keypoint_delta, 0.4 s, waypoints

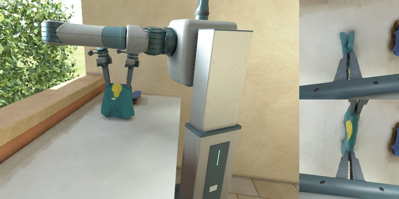R -120 316 1215, -13 99 2, 15 0 99, 6. L -251 316 1232, 14 99 -2, 15 0 99, 5. Base. Camera 1339, 1 32 95, 100 -3 0

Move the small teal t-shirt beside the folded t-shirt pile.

R503519519500501504499501495 L504519519498500496500501505 B500500500
